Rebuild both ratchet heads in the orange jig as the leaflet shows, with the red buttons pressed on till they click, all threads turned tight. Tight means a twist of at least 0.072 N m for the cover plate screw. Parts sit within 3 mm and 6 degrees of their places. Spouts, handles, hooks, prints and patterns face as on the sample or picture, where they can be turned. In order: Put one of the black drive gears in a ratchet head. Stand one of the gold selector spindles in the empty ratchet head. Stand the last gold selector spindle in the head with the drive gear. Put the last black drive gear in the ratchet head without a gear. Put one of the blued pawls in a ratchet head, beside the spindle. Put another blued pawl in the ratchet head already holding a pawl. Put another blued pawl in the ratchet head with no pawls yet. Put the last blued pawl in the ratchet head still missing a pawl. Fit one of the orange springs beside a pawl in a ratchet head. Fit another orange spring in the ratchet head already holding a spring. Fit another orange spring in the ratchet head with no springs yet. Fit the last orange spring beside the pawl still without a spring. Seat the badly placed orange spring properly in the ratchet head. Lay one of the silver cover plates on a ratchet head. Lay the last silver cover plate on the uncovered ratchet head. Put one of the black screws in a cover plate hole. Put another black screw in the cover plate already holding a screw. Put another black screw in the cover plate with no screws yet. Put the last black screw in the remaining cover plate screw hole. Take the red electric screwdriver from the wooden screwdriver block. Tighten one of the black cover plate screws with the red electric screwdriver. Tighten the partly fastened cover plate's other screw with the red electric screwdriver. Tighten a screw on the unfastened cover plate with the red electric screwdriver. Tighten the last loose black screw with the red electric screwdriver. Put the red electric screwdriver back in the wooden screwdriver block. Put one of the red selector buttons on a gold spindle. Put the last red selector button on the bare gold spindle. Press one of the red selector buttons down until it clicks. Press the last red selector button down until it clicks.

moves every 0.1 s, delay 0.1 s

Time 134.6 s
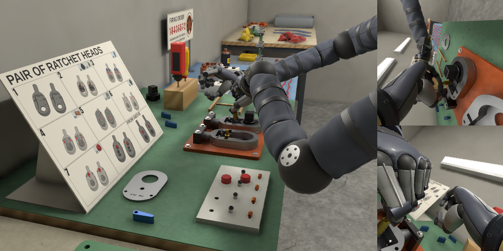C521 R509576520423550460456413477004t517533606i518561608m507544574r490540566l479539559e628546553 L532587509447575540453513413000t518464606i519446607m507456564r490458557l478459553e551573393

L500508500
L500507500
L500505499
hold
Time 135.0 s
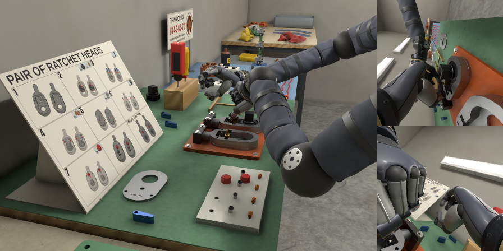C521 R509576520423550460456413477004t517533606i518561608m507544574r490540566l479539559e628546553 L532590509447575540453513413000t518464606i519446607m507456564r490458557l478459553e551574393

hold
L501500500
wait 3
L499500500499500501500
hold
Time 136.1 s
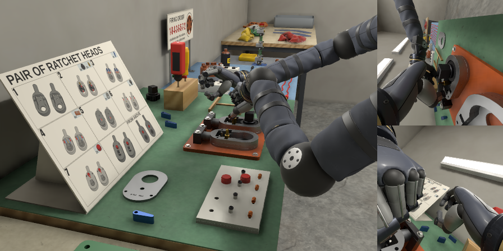C521 R509576520423550460456413477004t517533606i518561608m507544574r490540566l479539559e628546553 L531590509445574539452510413000t518464606i519446607m507456564r490458557l478459553e551574393

L500502500
L500503500
L501504500
hold
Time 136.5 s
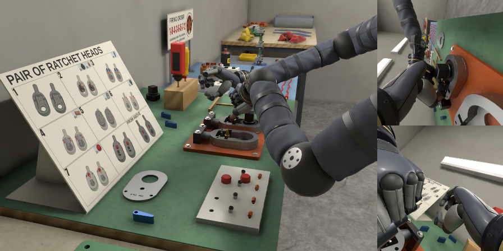C521 R509576520423550460456413477004t517533606i518561608m507544574r490540566l479539559e628546553 L532592509445574538452510413000t518464606i519446607m507456564r490458557l478459553e551574393

hold
hold
L500501499
hold
L500502500
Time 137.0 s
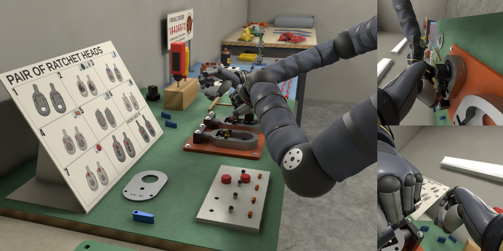C521 R509576520423550460456413477004t517533606i518561608m507544574r490540566l479539559e628546553 L532592509445574538452510413000t518464606i519446607m507456564r490458557l478459553e552574393

Lt501498499i500503499
L500501500t500499500i500501500
Lt500501500i500499500
Lt500502500i500498500
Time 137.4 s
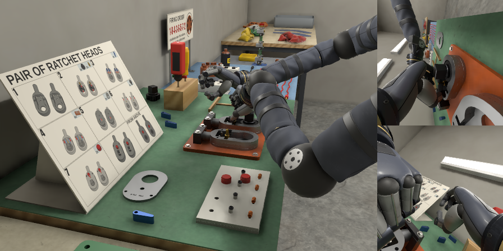C521 R509576520423550460456413477004t517533606i518561608m507544574r490540566l479539559e628546553 L532593509445574538452510413000t518465606i519445608m507456564r490458557l478459553e552574393

Lt500504501i500496499
Lt500504500i500497500
Lt500501500i500496500m500500502r500500501l500501501
Lm500501505r500500502
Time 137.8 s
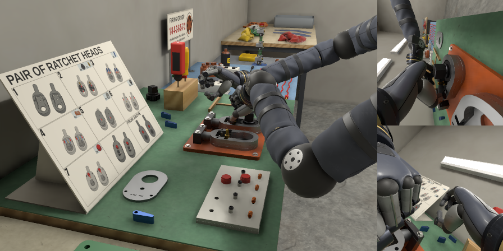C521 R509576520423550460456413477004t517533606i518561608m507544574r490540566l479539559e628546553 L531593509445574538452510413004t518468606i519441608m507456565r490458558l478459553e552574393

Li499498500m500500506r500503504l501502503
Lm500500506r500501506l501502503
L500499500m500500505l501502503
L500496500m500500502r500499503l500500502
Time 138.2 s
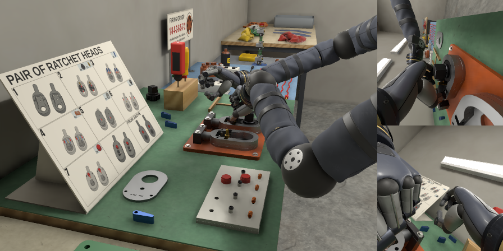C521 R509576520423550460456413477004t517533606i518561608m507544574r490540566l479539559e628546553 L531593509445574538452510413004t518467606i518439608m507457572r490460563l479461556e552574393

L500493500m500500502r500500502l500500502
L500487500
L500484500l500500502
L500486500r500500501
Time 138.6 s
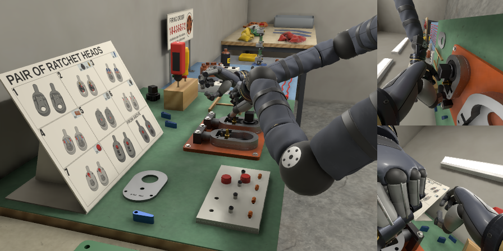C521 R509576520423550460456413477004t517533606i518561608m507544574r490540566l479539559e628546553 L531588509445574538452510413004t518467606i518439608m507457574r490460565l479461558e550573394

L500490500
L501495499
hold
L500500500
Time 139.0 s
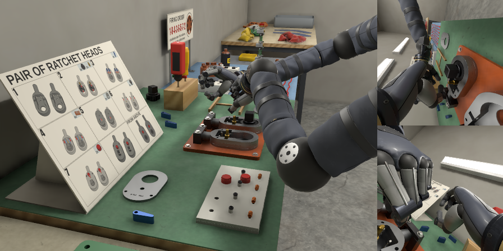C521 R509576520423550460456413477004t517533606i518561608m507544574r490540566l479539559e628546553 L532585509445574538452510413004t518467606i518439608m507457574r490460566l478461559e550572394

hold
R500499500 L500499500
R500494500 L500495499
R500487500 L500489499
R501472500 L500479500
R501458500 L500471500
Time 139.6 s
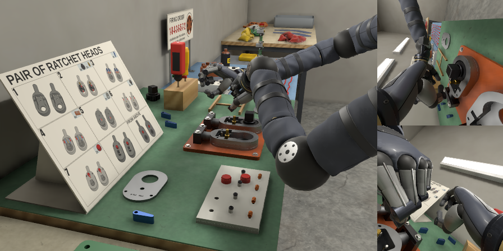C521 R509570520423550460456413477004t517533606i518561608m507544574r490540566l479539559e630543555 L531581509445574538452510413004t518467606i518439608m507457574r490460566l478461559e548570395

R500448500 L500474500
R500445499 L500484500
R500444499 L500493500
R500444500
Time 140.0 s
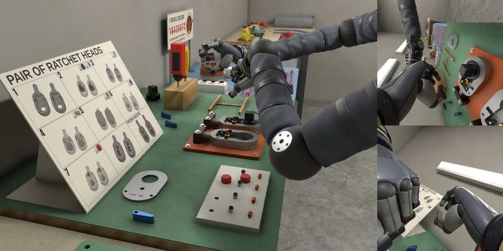C521 R509550520423550460456413477004t517533606i518561608m507544574r490540566l479539559e632532558 L532573509445574538452510413004t518467606i518439608m507457574r490460566l478461559e546567397

R500444500
R500445500
R500447500
R500452500
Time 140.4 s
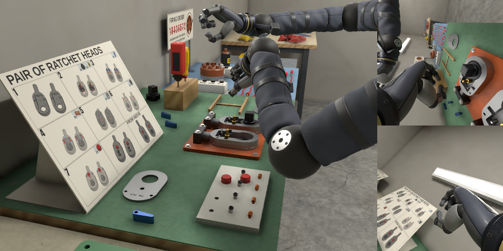C521 R509526520423550460456413477004t517533606i518561608m507544574r490540566l479539559e633520560 L532573509445574538452510413004t518467606i518439608m507457574r490460566l478461559e546567397

R500466499
R500481500
R500493500
hold
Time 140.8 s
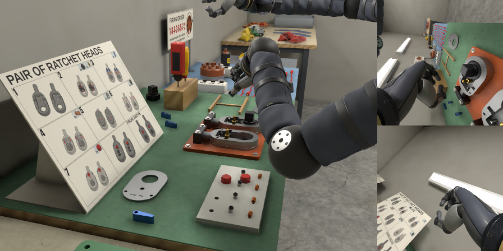C521 R509514520423550460456413477004t517533606i518561608m507544574r490540566l479539559e633515561 L532573509445574538452510413004t518467606i518439608m507457574r490460566l478461559e546567397

hold
hold
hold
B500500494
B500500484
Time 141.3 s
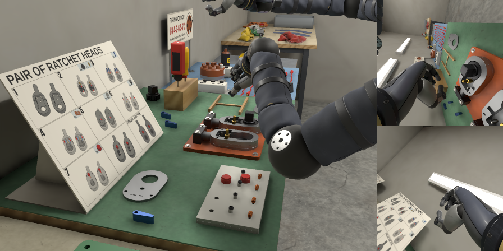C521 R509514520423550460456413477004t517533606i518561608m507544574r490540566l479539559e634515561 L532573509445574538452510413004t518467606i518439608m507457574r490460566l478461559e546567397

B500500471
R502499502 L502499501 B500500459
L502499501500501500500 B500500449
B500500441
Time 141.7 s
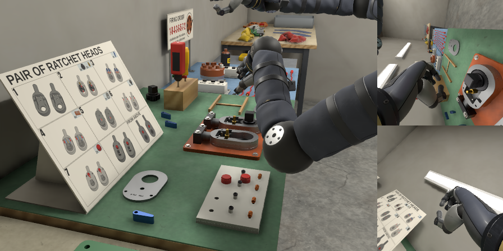C521 R519514532420550467454413481004t517533606i518561608m507544574r490540566l479539559e650515560 L541573519449574544444510418004t518467606i518439608m507457574r490460566l478461559e544567408

R502500500 L500500500 B500500434
R501500500 L501500500 B500500428
B500500424
B500500422
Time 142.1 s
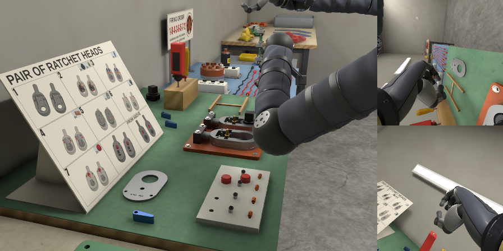C521 R545514554415550484451413491004t517533606i518561608m507544574r490540566l479539559e679515555 L563573537460574553428510431004t518467606i518439608m507457574r490460566l478461559e544567428

B500500421
L500500500 B500500423
B500500426
B500500431
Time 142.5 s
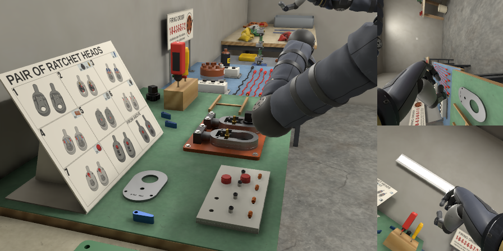C521 R579514573413550504450413502004t517533606i518561608m507544574r490540566l479539559e709515542 L592573552473574561414510450004t518467606i518439608m507457574r490460566l478461559e548567450

B500500438
L499499499 B500500447
B500500456
B500500467
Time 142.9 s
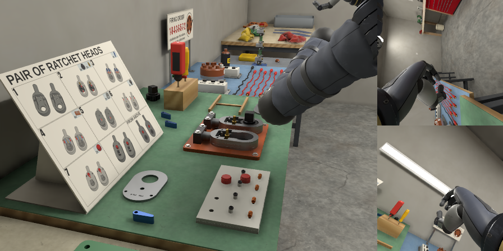C521 R607514581416550519451413511004t517533606i518561608m507544574r490540566l479539559e729515529 L617573558484574565407510466004t518467606i518439608m507457574r490460566l478461559e555567465

R498500499 L498500500 B500500478
L498500500 B500500490
R497500500 L498500500 B506500498
B517500501
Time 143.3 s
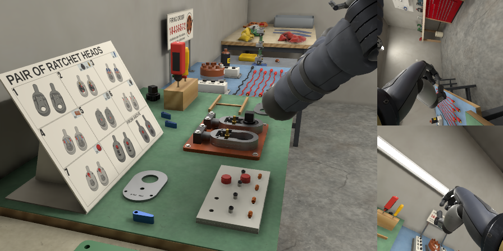C521 R616514582417550524452413514004t517533606i518561608m507544574r490540566l479539559e733515526 L624573559488574566405510471004t518467606i518439608m507457574r490460566l478461559e556567469

B531500501
B544500500
R498503505 L498503504 B554500499
B560500499
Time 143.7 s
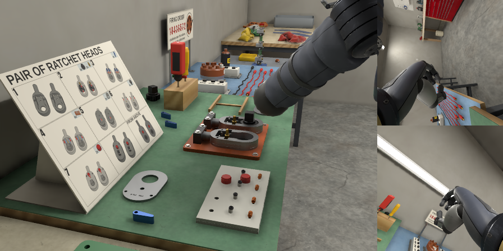C521 R609513595417550524452413514004t517533606i518561608m507544574r490540566l479539559e725515542 L617572572488574566405510471004t518467606i518439608m507457574r490460566l478461559e548567484

B561500499
B559500499
L500499499 B554500499
B545500499
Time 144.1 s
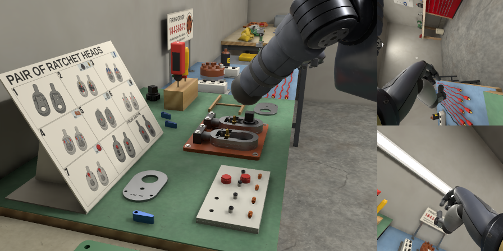C521 R598514619417550524452413514004t517533606i518561608m507544574r490540566l479539559e714515564 L606573595488575566405510471004t518467606i518439608m507457574r490460566l478461559e537567507

B533500499
B520500500
B507500502
B500500508
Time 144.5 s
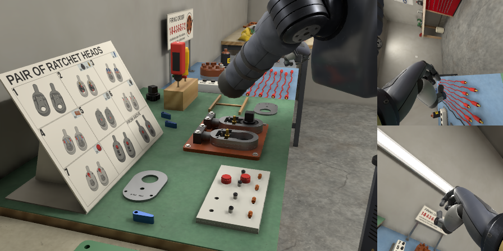C521 R592514631417550524452413514004t517533606i518561608m507544574r490540566l479539559e709515573 L600573607488575565405510471004t518467606i518439608m507457574r490460566l478461559e533567516

B499500519
R499499499 L499500499500499500500 B500500532
R496502502 B500500543
L497501501 B500500552
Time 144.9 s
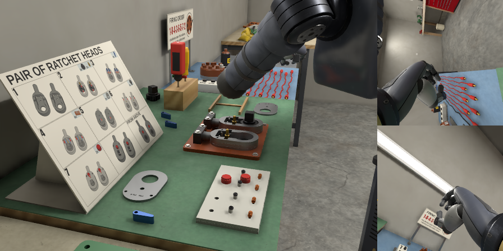C521 R579514628415550517451413510004t517533606i518561608m507544574r490540566l479539559e700515580 L589573605482574564408510463004t518467606i518439608m507457574r490460566l478461559e529567509

R498499499 B500500559
B500500566
R499499498 L499499499 B500500572
B500500577
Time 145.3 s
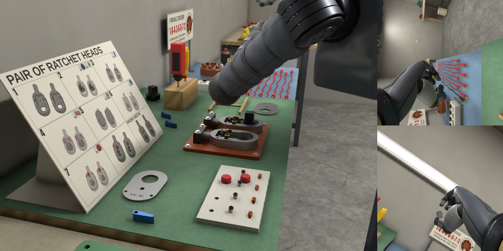C521 R553513619413550503450413502004t517533606i518561608m507544574r490540566l479539559e677515595 L567573598472574560415510448004t518467606i518439608m507457574r490460566l478461559e522567491

R498501500500499500500 B500500579
B500500580
R501499499500500500500 B500500579
B500500576
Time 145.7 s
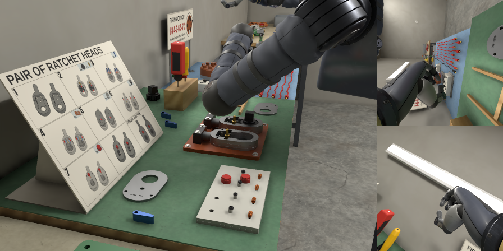C521 R518514600415550482451413490004t517533606i518561608m507544574r490540566l479539559e644515605 L536573583458575552430510429004t518467606i518439608m507457574r490460566l478461559e519567468

B500500572
B500500566
L501500500 B500500558
B500500550
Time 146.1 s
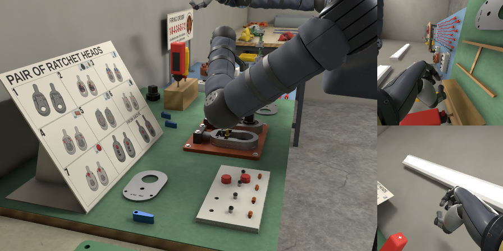C521 R493514576421550465454413480004t517533606i518561608m507544574r490540566l479539559e616515608 L514573563449575542446510416004t518467606i518439608m507457574r490460566l478461559e521567449

B500500540
R502499501 B500500530
L501500501 B500500518
B500500508
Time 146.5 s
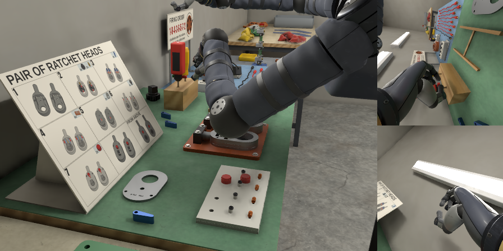C521 R481513561426550456457413475004t517533606i518561608m507544574r490540566l479539559e603515608 L504573551444575536456510411004t518467606i518439608m507457574r490460566l478461559e523567440

R501500502 L501500502
hold
hold
R500500499
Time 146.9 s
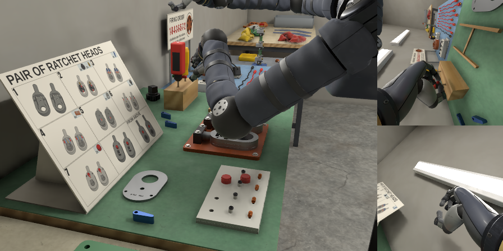C521 R481513562426550456457413475004t517533606i518561608m507544574r490540566l479539559e603515608 L504573551444575536456510411004t518467606i518439608m507457574r490460566l478461559e524567440

hold
hold
hold
R500502500 L500502500
R500509500e500509500 L500509500e500509500
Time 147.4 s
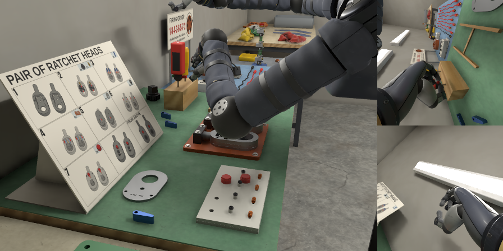C521 R481514561426550456457413475004t517533606i518561608m507544574r490540566l479539559e603515608 L504573551444574536456510411004t518467606i518439608m507457574r490460566l478461559e524567440

R500517499e500518500 L500518499e500518500
R500523500e500523500 L500523500e500523500
R500524500e500523500 L500523500e500523500
R500522500e500522500 L500522500e500522500
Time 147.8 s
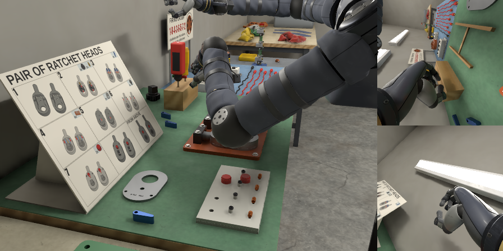C521 R481522561426550456457413474004t517533606i518561608m507544574r490540566l479539559e603524608 L504581551444575536456510411004t518467606i518439608m507457574r490460566l478461559e524576440

R500515499e500518500 L500516500e499518501
R500507499 L500507500
hold
hold
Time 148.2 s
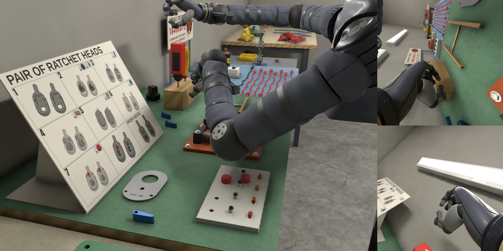C521 R481527561426550456457413475004t517533606i518561608m507544574r490540566l479539559e603528608 L504586551444575536456510411004t518467606i518439608m507457574r490460566l478461559e523580440

hold
R500500500
hold
Rt500497504i499504505
Rt500486514i497516515
